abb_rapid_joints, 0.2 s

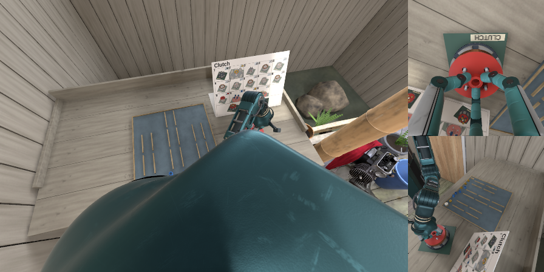R joints 81 32 80 -32 -87 -130, 104 -508 98, 0 0 -100, 72 70 0, 22, tips 0 -20 152, 16 9 152, -17 10 152. Torso joints 721. Base. Head -53 63. Camera 69 -51 776, 28 -36 -89, -79 -61 0
MoveAbsJ [80.7,31.7,80.2,-32.0,-86.9,-130.3], vmax, fine, tool0;
g_MoveTo 22.0;
Set_thumb [0.0,-19.6,152.1];
Set_index [16.2,9.4,151.8];
Set_middle [-17.0,9.8,152.1];
Set_torso [721.3];
Set_base [0.0,0.0,0.0];
Set_head [-52.6,62.8];

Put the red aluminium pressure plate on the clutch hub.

g_MoveTo 8.7;
Set_thumb [0.0,-18.1,151.7];
Set_index [14.2,7.9,150.8];
Set_middle [-15.1,7.8,151.1];
Set_base [0.2,0.0,0.0];
Set_head [-52.5,62.8];
